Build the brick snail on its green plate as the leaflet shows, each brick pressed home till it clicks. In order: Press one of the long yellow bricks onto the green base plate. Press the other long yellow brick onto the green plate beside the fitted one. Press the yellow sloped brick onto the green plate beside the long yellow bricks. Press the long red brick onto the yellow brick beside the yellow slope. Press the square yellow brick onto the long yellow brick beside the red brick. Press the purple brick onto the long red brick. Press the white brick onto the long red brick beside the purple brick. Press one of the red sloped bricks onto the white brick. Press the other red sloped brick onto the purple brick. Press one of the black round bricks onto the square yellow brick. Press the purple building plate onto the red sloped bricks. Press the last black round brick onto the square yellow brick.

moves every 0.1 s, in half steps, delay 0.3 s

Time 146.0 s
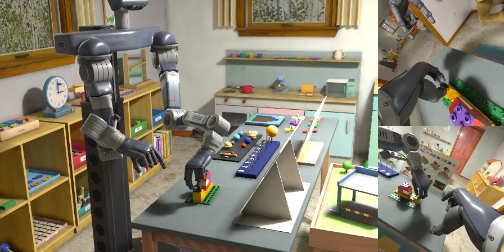C516 R463634601532592524593475472054t515500625i515594625m506544574r490540566l479539559e419634657 L501660621500600493570505571014t514467623i523438625m505437624r490457556l478458551e482620705

L504450519493500504500t501504500i500497500m500497500r500499503l500500503
L506440534487500511500t500512500i500488500m500488500r500500502l500500502
L509434547484500517500t500520500i500481500m500481500r500500502e494512515
L510436554481500518500t500523500i500478500m500477500
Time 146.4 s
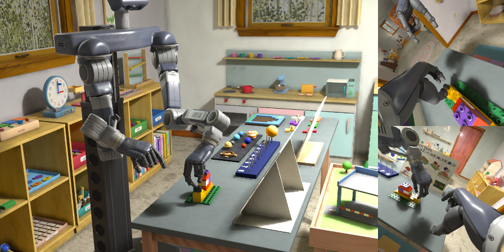C516 R463634601532592524593475472054t515500625i515594625m506544574r490540566l479539559e419634657 L501655621499600492570506571026t515473624i523433625m506433625r490459562l478461557e482620705

L510442554481500518500r500501501l501500501
L510450546486500517500r500501501
L508456537488500516500t500503500m500498500
L505462530489502512500i500499500r500500501
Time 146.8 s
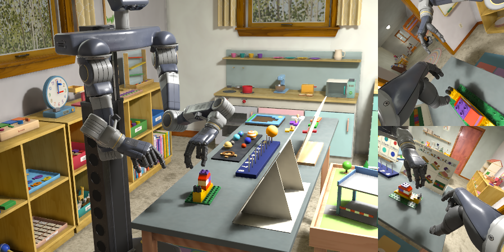C516 R463634601532592524593475472054t515500625i515594625m506544574r490540566l479539559e419634657 L503641630489597480568522570064t515492624i524413626m506413625r490459564l478461559e481623709

L503472523492502508500
L503482515
L502488509498500501500
hold
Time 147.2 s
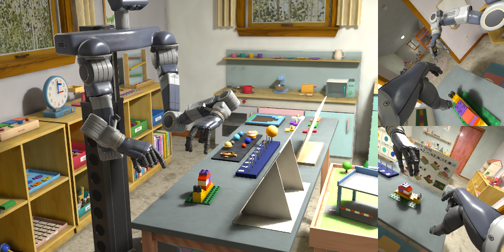C516 R463634601532592524593475472054t515500625i515594625m506544574r490540566l479539559e419634657 L504631637479593470565536567080t515501624i524406626m506405625r490460565l479461559e482624711

L499498504500500502500
hold
hold
hold
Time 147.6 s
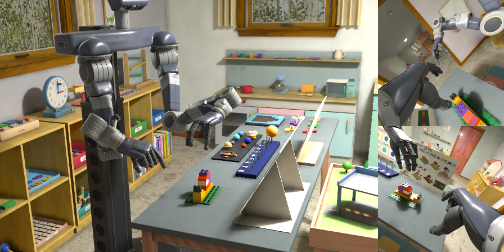C516 R463634601532592524593475472054t515500625i515594625m506544574r490540566l479539559e419634657 L505628640476591467564540565080t515501624i524406626m506405625r490459566l479461560e482624712

hold
hold
hold
hold
